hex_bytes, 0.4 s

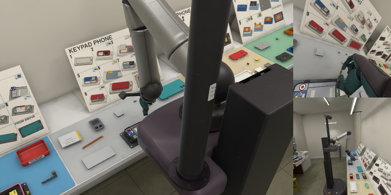R -28 849 892, 0 100 0, -14 0 99, 9, tips 17 30 107, 18 63 108, 7 45 62, -10 43 56, -22 42 51. Base. Camera 904, -1 66 75, 100 2 0

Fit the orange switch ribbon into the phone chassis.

825718827809802D5DFFF800800800800800800800800800800800800800800800800800800
